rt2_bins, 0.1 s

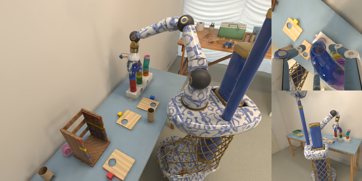R 393 -338 235, 14 19 -97, -46 -85 -24, 73, tips 0 -43 146, 39 23 146, -39 22 146. Base. Camera 478 652 903, -7 -76 -65, -99 14 -5

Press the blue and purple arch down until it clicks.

0 125 124 142 122 131 130 124 128 128 128 127 127 128 128 128 128 128 128 128
